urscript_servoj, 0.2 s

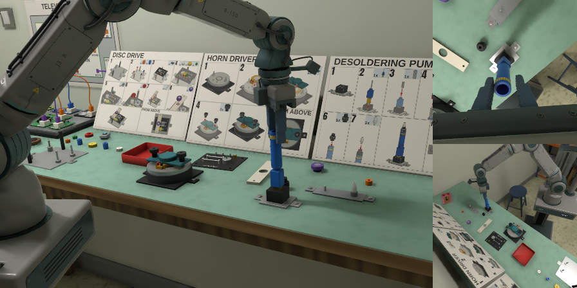R joints 85 40 32 82 -21 64 -167, 311 -523 163, 1 0 -100, -89 -46 -1, 33. Torso joints 533. Base. Camera -769 -611 518, 93 19 -32, 18 -98 -8
servoj([1.4781, 0.6896, 0.5538, 1.4339, -0.3713, 1.1230, -2.9096])
rq_move(178)
set_torso([0.533])
set_base([0.000, 0.000, 0.0000])

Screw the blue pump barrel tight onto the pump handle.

servoj([1.4573, 0.6804, 0.5261, 1.4388, -0.3507, 1.1150, -2.8042])
rq_move(219)
set_base([0.000, 0.000, 0.0002])
